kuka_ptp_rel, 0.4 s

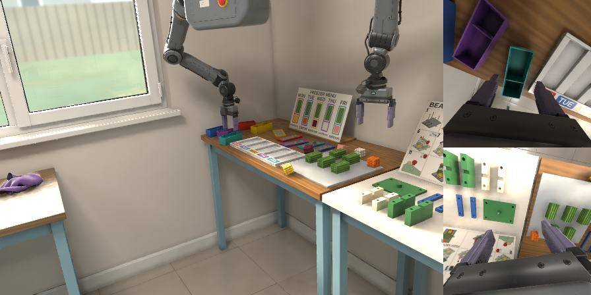R joints 0 101 -72 115 -19 -13 98, 132 -525 1041, 0 0 -100, 0 100 0, 94. L joints 7 46 -46 84 -50 -40 -94, 308 329 886, 0 0 -100, -8 -100 0, 72. Torso joints 719. Base. Camera -1149 -1015 1400, 68 67 -30, 68 -73 -9

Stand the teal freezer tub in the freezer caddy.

R: PTP_REL {A1 -0.01, A2 -0.06, A3 -0.01, A4 0.02, A5 0.01, A6 -0.05, A7 0.00}
L: PTP_REL {A1 0.16, A2 -0.31, A3 -0.99, A4 -2.32, A5 2.31, A6 1.73, A7 -3.50}
